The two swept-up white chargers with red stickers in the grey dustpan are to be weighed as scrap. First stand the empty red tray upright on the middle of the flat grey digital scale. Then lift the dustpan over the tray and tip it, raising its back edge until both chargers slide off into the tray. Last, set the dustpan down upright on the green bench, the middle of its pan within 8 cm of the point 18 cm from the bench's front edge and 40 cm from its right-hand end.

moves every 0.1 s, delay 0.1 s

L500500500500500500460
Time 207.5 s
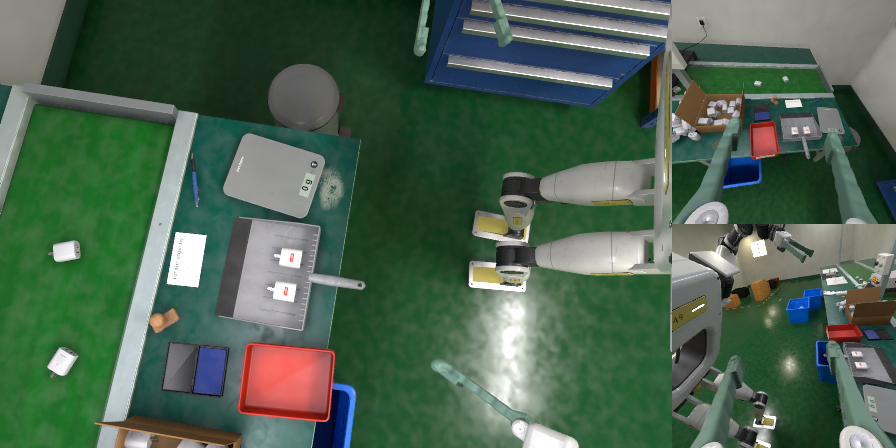C579 R551676360512533406401502489124e598685471 L524657222424559528537503593124e645627162

L498503499500500500460
L496508497500500499460
L492518494501499498460
L486529490502498497460
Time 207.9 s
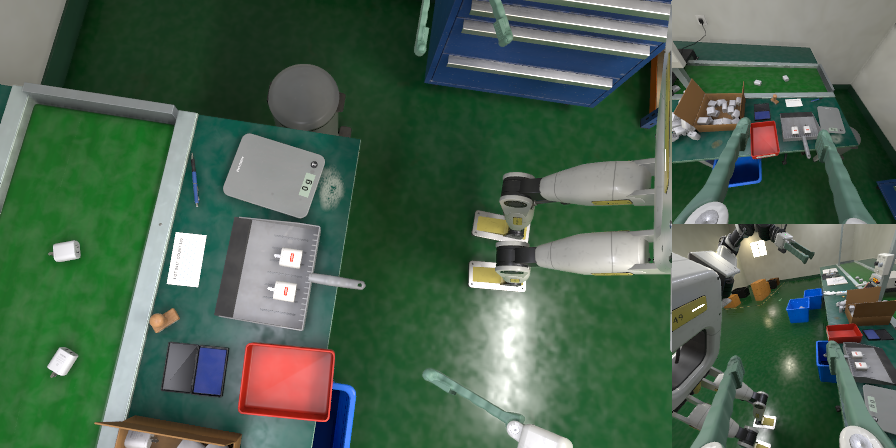C579 R551676360511533406401502489124e598685471 L522661221425560528536502593085e643628161

L482538487502498497460
L480544485502498496465
L480546485503497496500
L480547486502497496500
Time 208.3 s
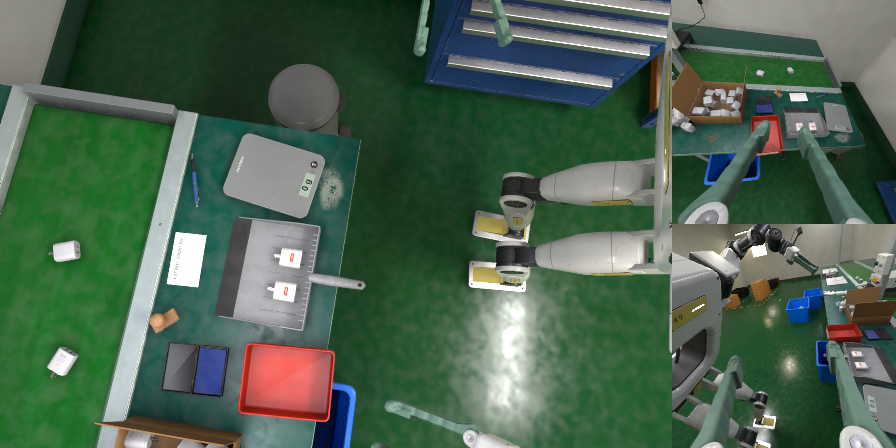C579 R550676360511533406401502489124e598685471 L513679215428563528533496594036e636635158

L481547486502497497500
L482549487502498497500
L484549488501498497500
L484549489501498497500
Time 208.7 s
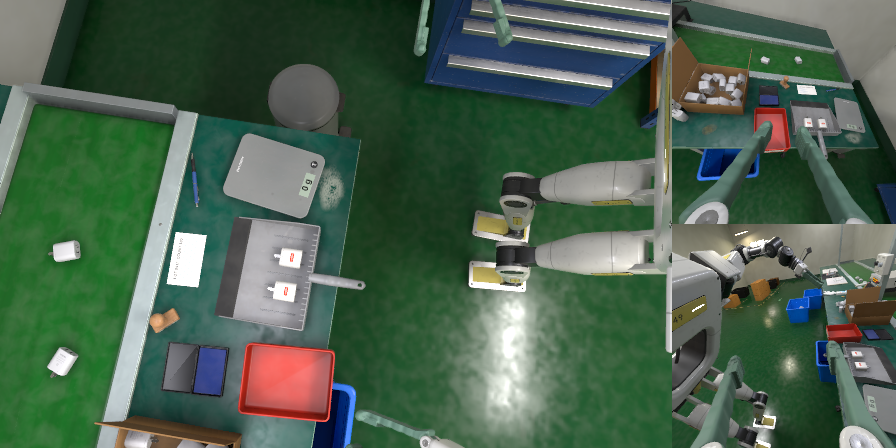C579 R551676360511533406401502489124e598685471 L505701209430566528530492595036e627642156

L485549489502498498500
L486550490502498498500
L487550491501498498500
L488551491501498498500
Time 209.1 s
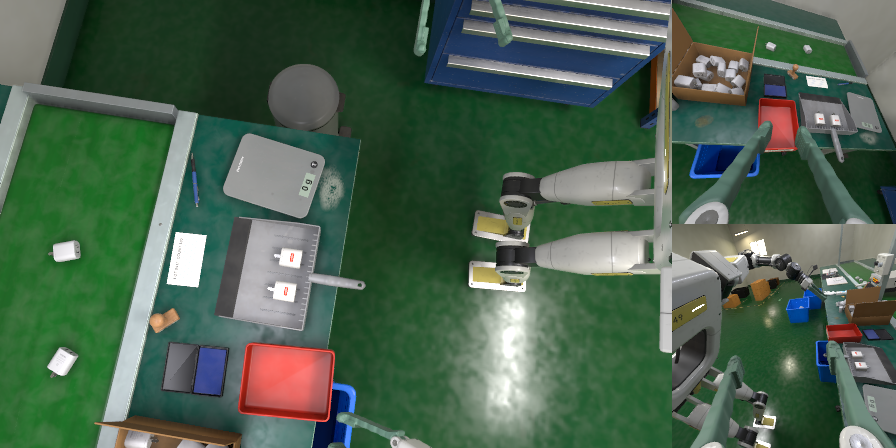C579 R551676360511533406401502489124e598685471 L498726204432568528527488596036e619650156

L488551491501498498500
L488550492501498498500
L486550493
L484550494501499499500
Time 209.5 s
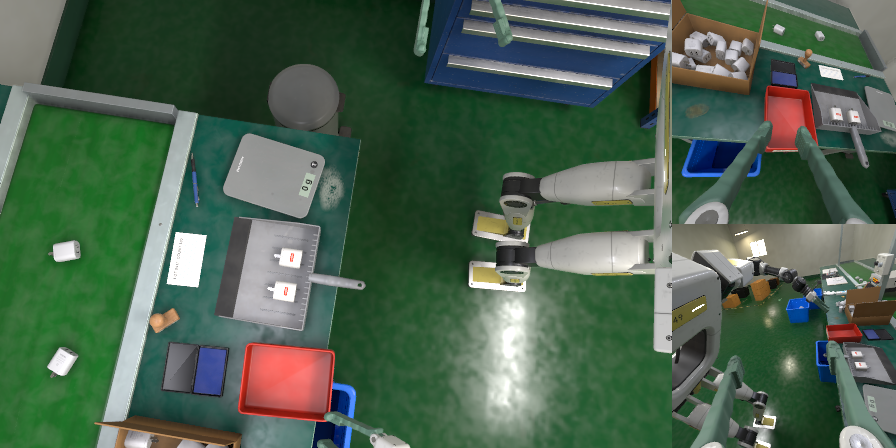C579 R551676360511533406401502489124e598685471 L493746201434569528525486596036e611662156

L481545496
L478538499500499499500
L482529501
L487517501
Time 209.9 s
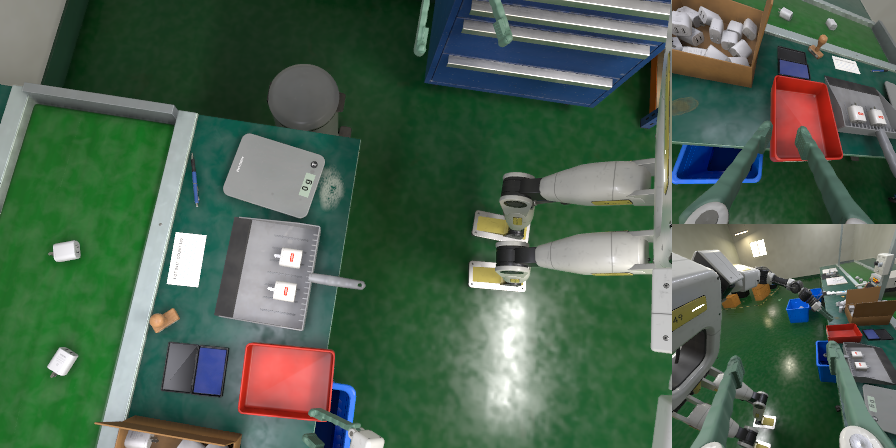C579 R550677360511533406401502489124e598685471 L484764200435570528524484596036e602677159

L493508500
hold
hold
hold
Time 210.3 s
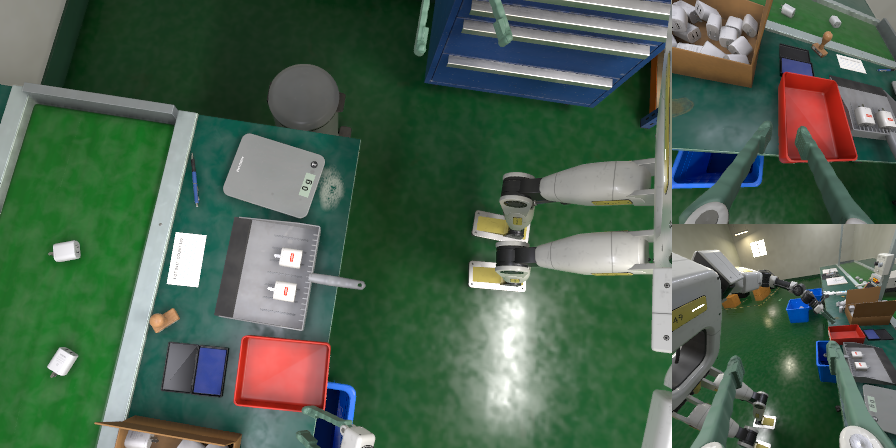C579 R551676360511533406401502489124e598685471 L483765200434570527524485596036e601679160

L500500500
L499500501
L497501504
L492503508
L485507514e485512508
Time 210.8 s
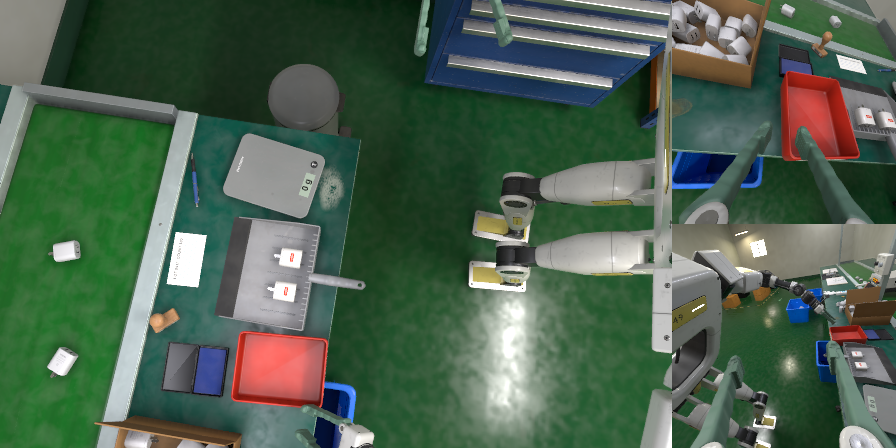C579 R551676360511533406401502489124e598685471 L480766203434570528524485596036e599681161

L480512516500500500486
L477519512
L478525506
L480524503
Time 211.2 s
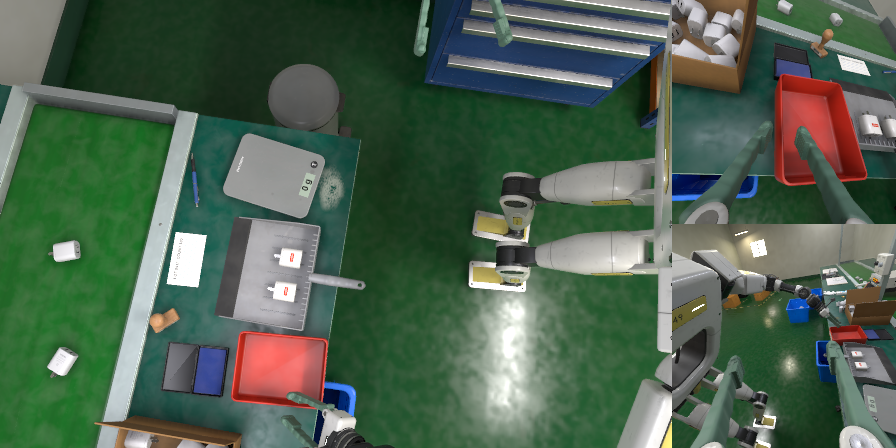C579 R550676360511533406401502489124e598685471 L472774207435570528524484596025e590690167

L483520502
L488514501
L493509501
L497504500
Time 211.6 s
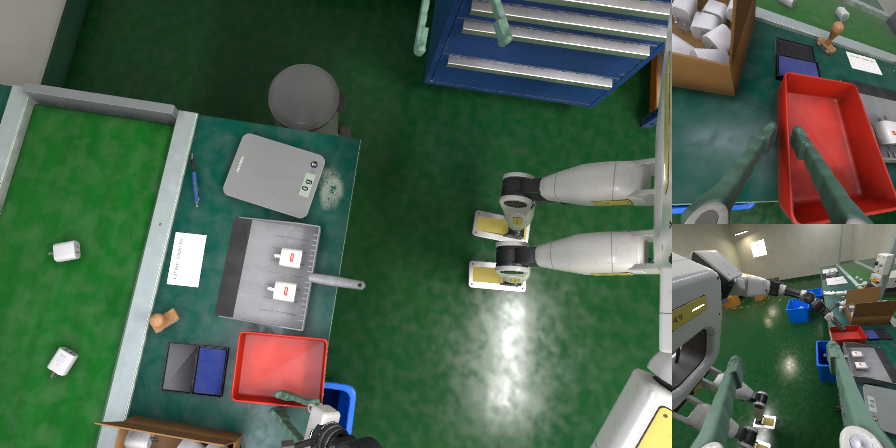C579 R550676360511533406401502489124e598685471 L466780208435570528524485596022e585696172

hold
L500500500
L500500500500499500478
hold
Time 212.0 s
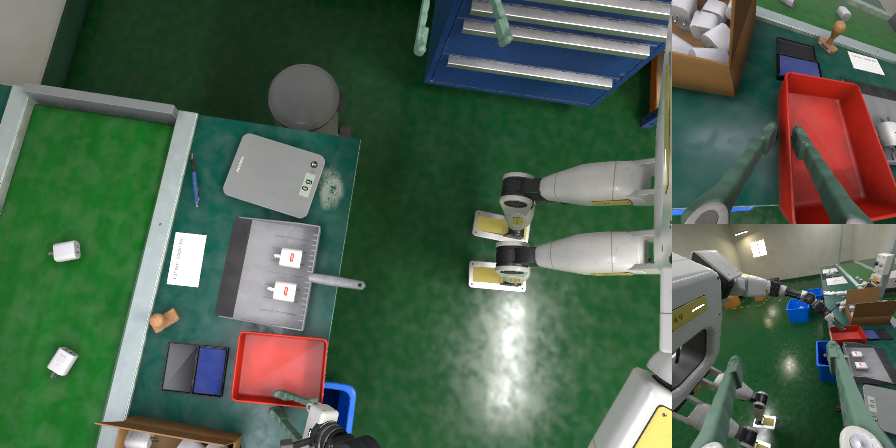C579 R551676360511533406401502489124e598685471 L466781208434570527523485596021e585696172

hold
hold
hold
hold
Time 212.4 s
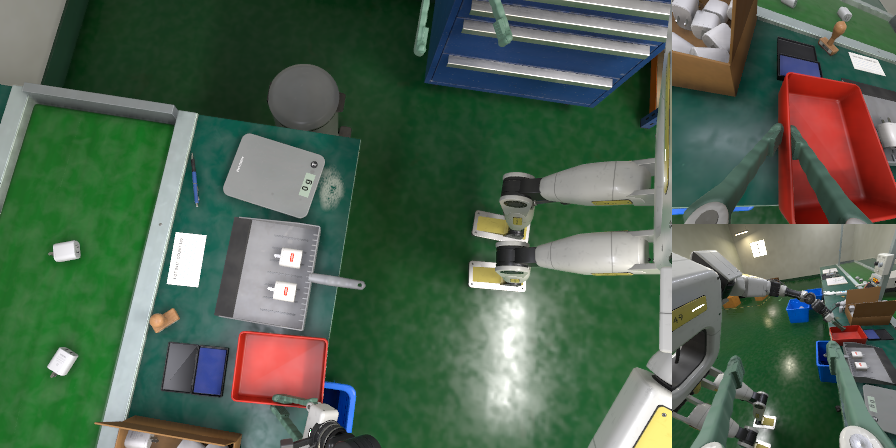C579 R551676360511533406401502489124e598685471 L466781208434570527523485596003e585696172

hold
hold
hold
hold
L503495500
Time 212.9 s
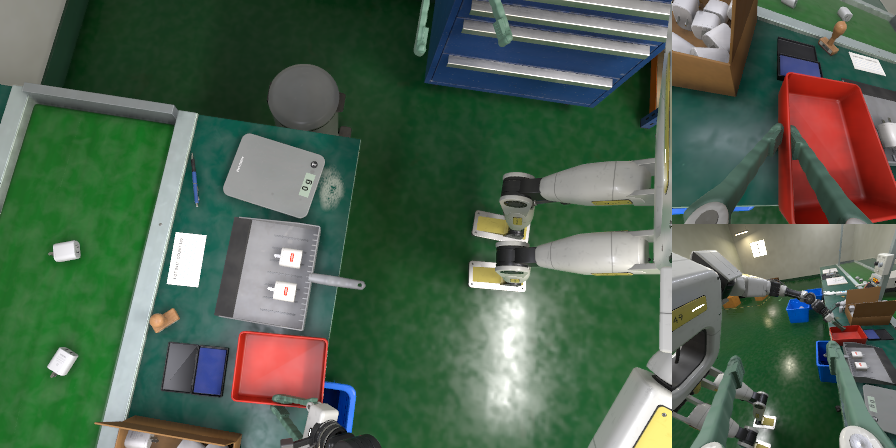C579 R551676360511533406401502489124e598685471 L466781208434570527523485596002e585696172

L507489499
L512478498
L517469498
L522461501
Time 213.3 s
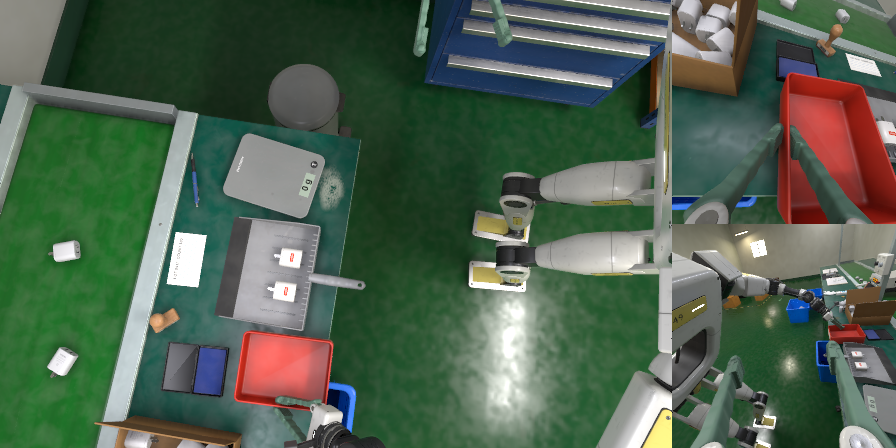C579 R550676360512533406401502489124e598685471 L470774207434570526523485596002e590690167

L524459507
L522465521
L517474535
L509484545
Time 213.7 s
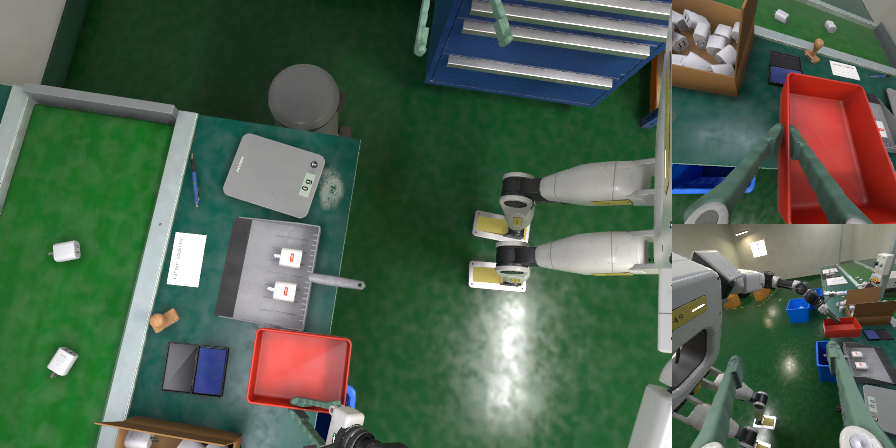C579 R551676360511533406401502489124e598685471 L479758214434570526523485596002e596681162

L502490550501498500500
L495495551500497500500
L491498550500496500500e470522521
L488500550501496500500e467521525
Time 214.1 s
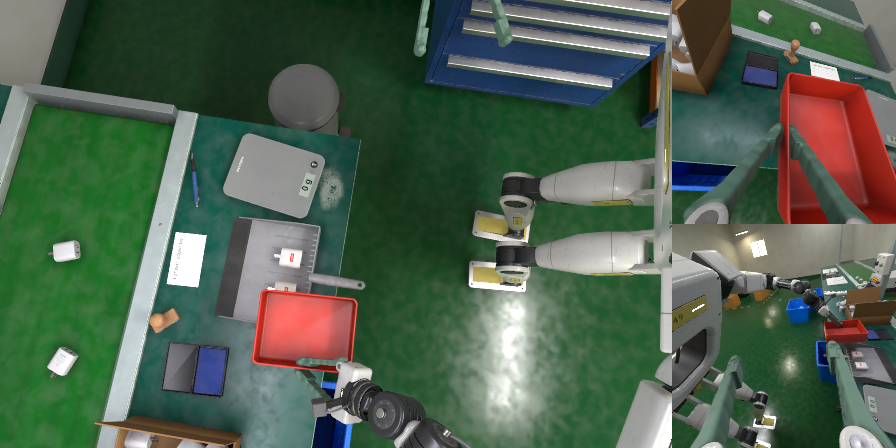C579 R551676360512533406401502489124e598685471 L479754235433570524520485597002e587689169

L487500550501496500500
L487501550501496500500
L487501550500495500500
L487500550500495500500
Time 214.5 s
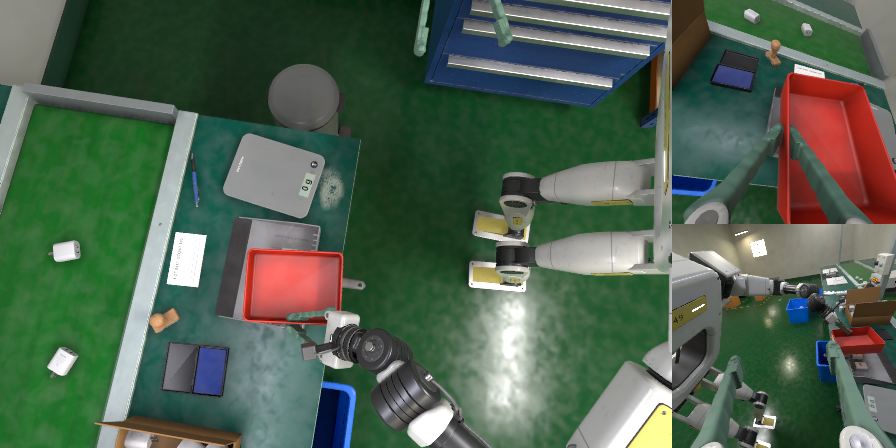C579 R551676360511533406401502489124e598685471 L474755257432570520513485598002e571699183

L488500550500496500500
L488500549501496500500
L487500549501495500500
L487501549500495500500
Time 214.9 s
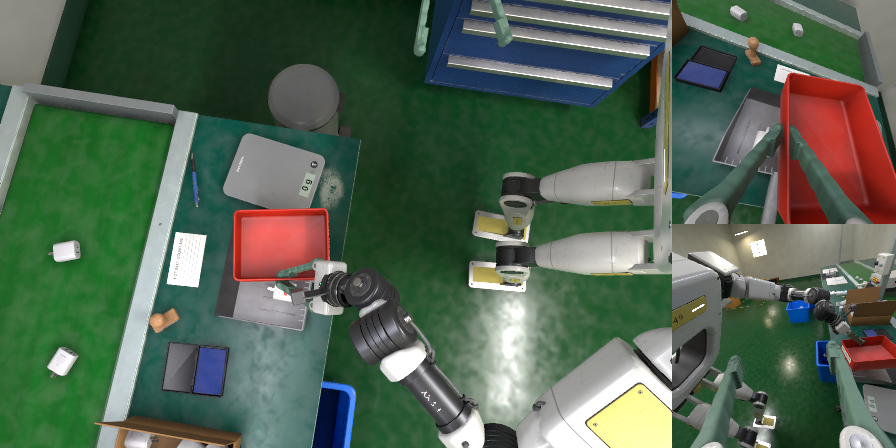C579 R550676360511533406401502489124e598685471 L468755279431570515506485599002e558706203

L488502549500496501500
L490506547500497501500
L491510545501497500500
L493515542501498500500
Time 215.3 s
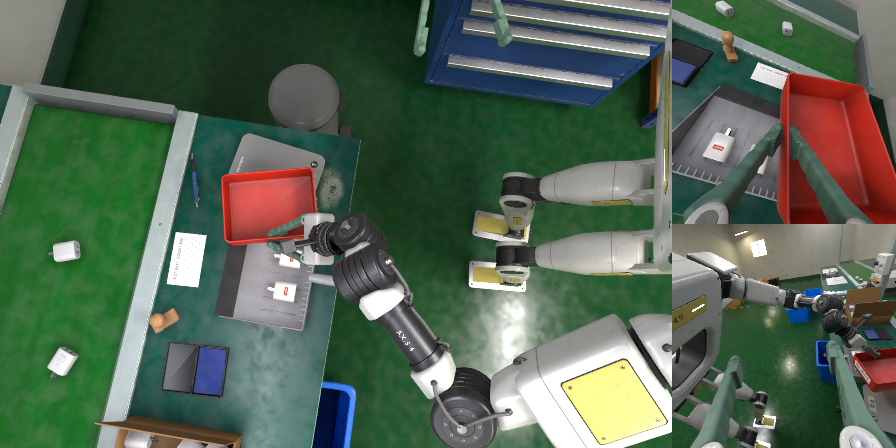C579 R550676360511533406401502489124e598685471 L463757300430570510500485599002e550709224

L494519539
L496521534
L498521528
L499517520501500501500
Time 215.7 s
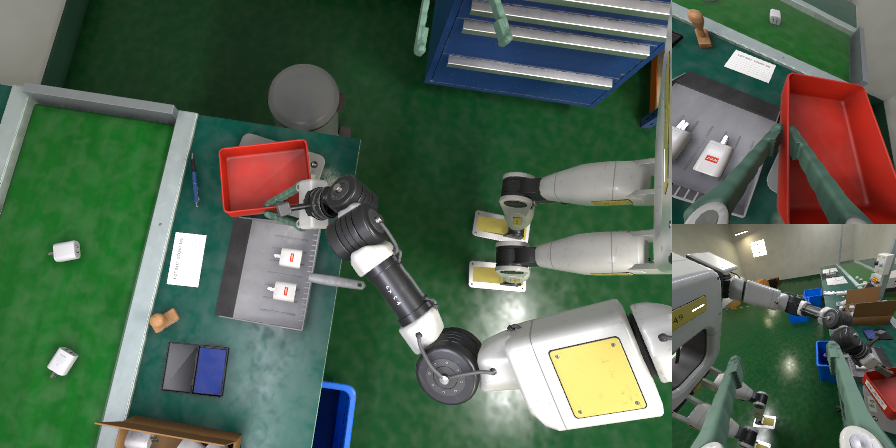C579 R550676360511533406401502489124e598685471 L460766317430571509498485599002e547710238

L499510512
L500504505
L500501501
hold
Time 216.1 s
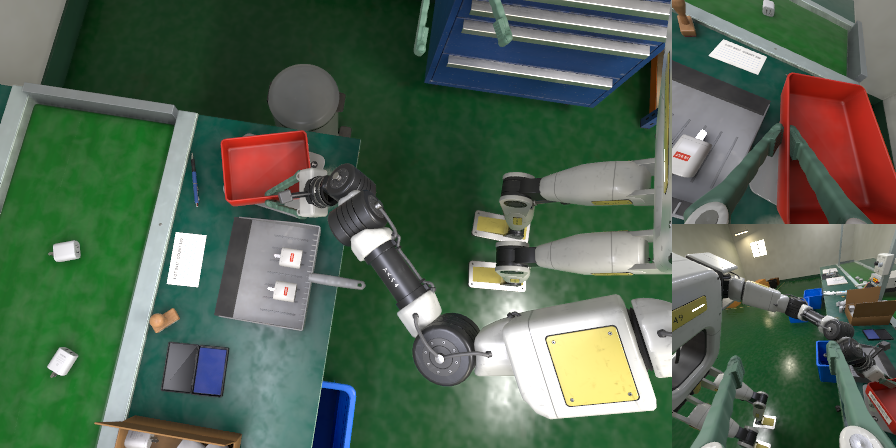C579 R550676360511533406401502489124e598685471 L460770322429570510498485599002e547710241

hold
L500502500499499499500
L500506500498497499500
L499510500497496499500
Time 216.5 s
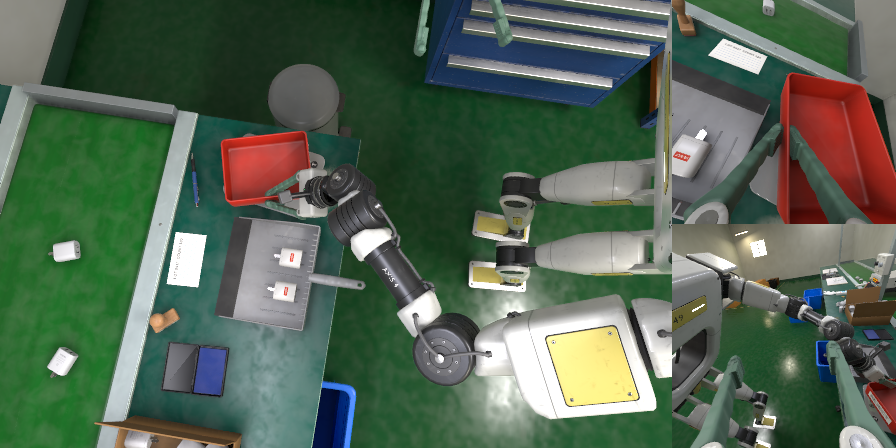C579 R551676360511533406401502489124e598685471 L460771322430571508497486599002e547711243

L499512499497497500500
L499510499498498500500
L500507500499499500524
L500504500
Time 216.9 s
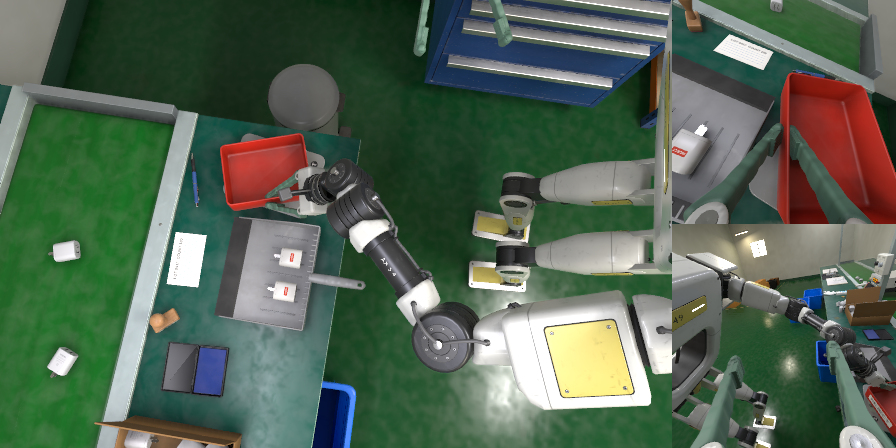C579 R550676360511533406401502489124e598685471 L459776321430571502493490599002e547711247

hold
hold
hold
hold
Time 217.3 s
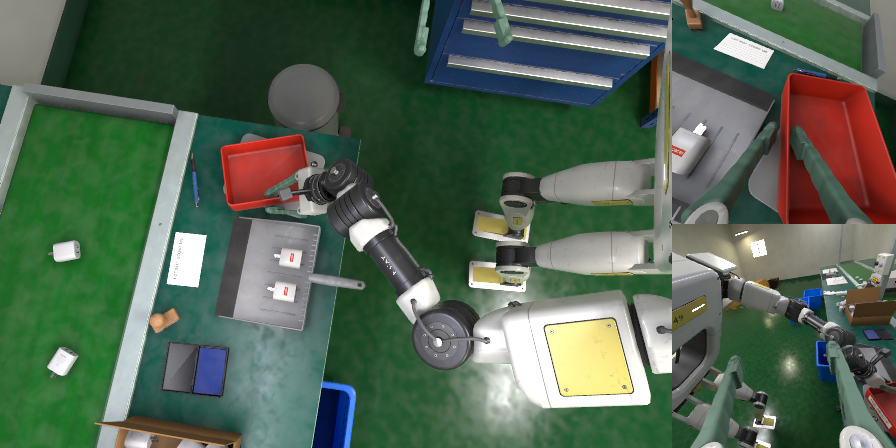C579 R551676360511533406401502489124e598685471 L459776321430571502493490599030e547711247

hold
hold
L503494501500500500512
L506487501
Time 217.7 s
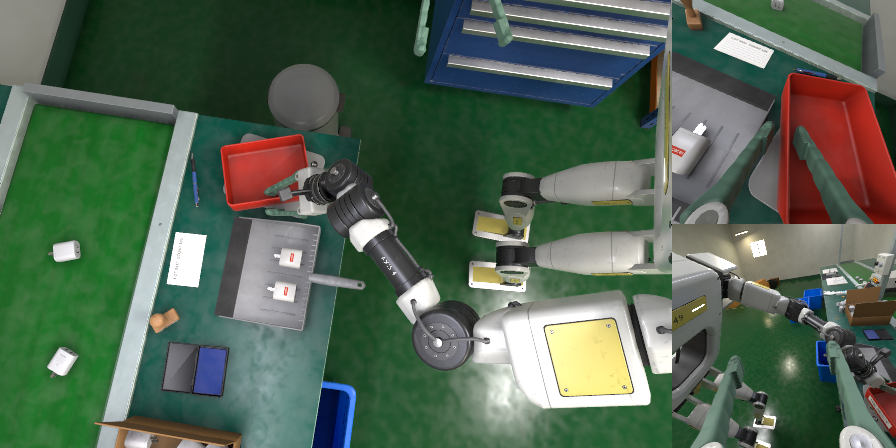C579 R551676360511533406401502489124e598685471 L460776321430571502493490599030e547711246

L511477502
L516468503501500500500
L522465500504498501500
L526470495508496503500
